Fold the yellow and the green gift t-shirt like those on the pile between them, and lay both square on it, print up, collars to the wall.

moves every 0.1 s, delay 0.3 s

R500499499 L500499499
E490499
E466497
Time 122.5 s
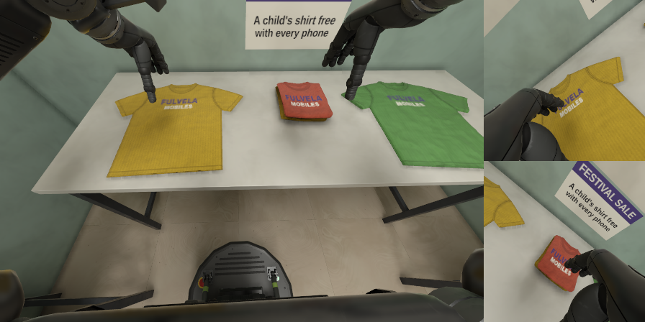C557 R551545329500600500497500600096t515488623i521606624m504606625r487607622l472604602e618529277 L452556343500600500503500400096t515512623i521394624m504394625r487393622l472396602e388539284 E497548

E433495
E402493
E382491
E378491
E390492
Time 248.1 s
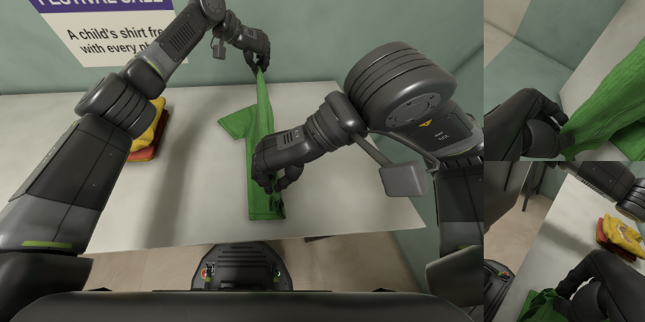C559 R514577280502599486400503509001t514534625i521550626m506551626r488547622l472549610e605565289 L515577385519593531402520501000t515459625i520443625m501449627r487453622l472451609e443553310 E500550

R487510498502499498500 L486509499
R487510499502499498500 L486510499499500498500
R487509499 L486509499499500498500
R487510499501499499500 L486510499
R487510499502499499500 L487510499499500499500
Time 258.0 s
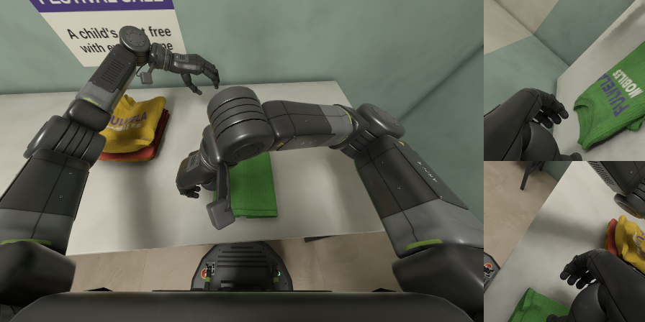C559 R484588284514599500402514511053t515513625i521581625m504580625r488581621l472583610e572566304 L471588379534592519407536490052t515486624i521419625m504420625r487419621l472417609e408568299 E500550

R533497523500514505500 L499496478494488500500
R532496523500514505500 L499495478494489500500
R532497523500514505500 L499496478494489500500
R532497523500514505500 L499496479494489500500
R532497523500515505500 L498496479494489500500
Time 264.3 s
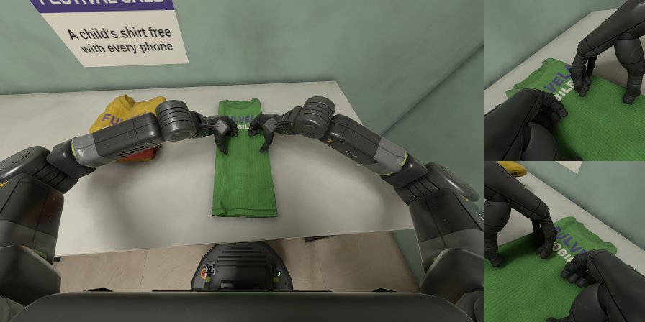C559 R515609336472596494460494591060t515509625i521584625m504584625r488585621l472587610e606585280 L492609335527596494462505407060t515491624i521416625m504416625r487415621l472413609e395576288 E500550

hold
R499502498 L500502499
L500502499
Rm500501500
R499503499
L500503499r500500501
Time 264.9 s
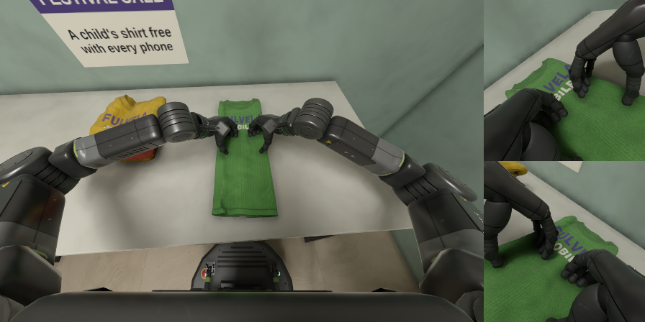C558 R514610336472596494460494591061t515509625i521584625m504584625r488585621l472587610e605585280 L492610335527596495463506407060t515491624i521416625m504416625r487415621l472413609e395576288 E500550

Lm500499500
Rt500501499r499501500
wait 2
Rt500501500r500501501 Lt500499500m499499501
hold
R500502499t500501501
hold
Rt500506501i500496500m500496501r500496500l500497500 Lt500495500i500505500m500504500r500504500l500506500
R500503499500500500500i500495500m500495500l500496500 L500503498501500499500m500505500r500505500
Ri500495500m500495500r500495500 Lt500495500i500505500m500505500l500506500
R499503498i500495500m500495500r500495500l500497500 L500503498t500495500i500505500m500505500r500505500l500506500
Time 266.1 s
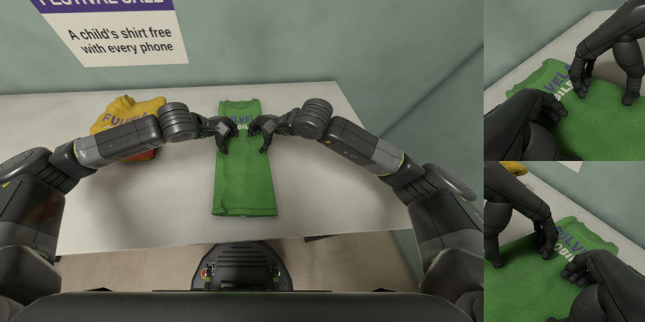C558 R514610336472596494460494591057t515511625i521582625m504583626r487584622l472585610e605585281 L492610335528596496463507408057t515489624i521418625m504417626r488416622l472417609e395576288 E500550

Rt499504500i500495500m500495500r500495500l500497500 L501503499500499500500i500505500m500505500r500505500l500506500
Ri500495500m500495500r500495500l500497500 Lt499496500i500505500m500505500r500505500l500506500
R500503499501500500500t500504500i500495500m500495500r500495500l500497500 Lt499496500i500504500m500506500r500505500l500506500
Rt500505500i500495500m500495500r500495500l500497500 Lt499496500i500504500m500505500r500505500l500506500
R500503499501501500500i500495500m500495500r500495500l500497500 L500503498500500500500t500496500i500504500m500506500r500505500l500505500
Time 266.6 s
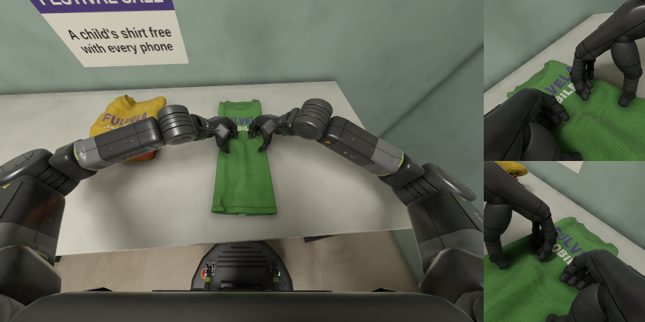C558 R514610336472596494460494591047t515514625i521575625m504577625r488578622l472580610e605586281 L492610335529596498463509407046t516485624i521425625m504423626r488422622l472425609e395577288 E500550

Rt499505500i500495500m500495500r500495500l500497500 Lt500495500i500504500m500506500r500505500l501505500
R500503498501500501500t499505500i500495500m500495500r500495500l500497500 L500503499500499499500t500495500i500504500m500506500r500505500l501505500
Rt499506500i500495500m500495500r500495500l500496500 L500503499501499499500t499495500i500504500m500506500r500505500l500505500
R500504499501501501500t499506500i500495500m500495500r500495500 Lt499495500i500504500m500506500r500505500l500505500
Rt499506500i500494500m500494500r500495500l500496500 Lt499495500i500504500m500506500r500505500l500505500
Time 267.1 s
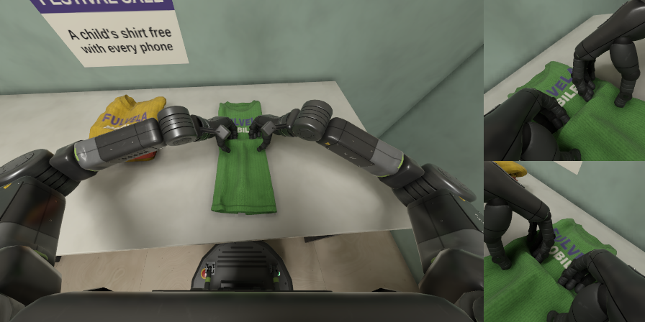C558 R514610336471596496460491591034t516519625i521567626m504569626r488570622l472575610e605586280 L493610335529596499464510407033t516479624i521432625m504431626r488429621l473434609e395577288 E500550

R500503499501501500500t499506500i500494500m500494500r500495500l500496500 L500504498500499500500t500495500i500504500m500506499r500505500l500505500
Rt499506500i500494500m500494500r500494500l500495500 L500504498501499500500t500494500i500504500m500506499r500505500l500505500
R500504499501500500500t499507500i500494500m500494500r499494500l500495500 Lt500494500i500504500m500506500r499505500l500505500
R500504499501500501500t499507499i500494499m500494499r499494500l500494500 L499504499501499499500t499494500i500505500m500505500r499505500l500505500
R501504499501501501500t499507499i500493499m500494499r500494500l500494500 Lt499494500i500505500m500506500r500505500l500505500
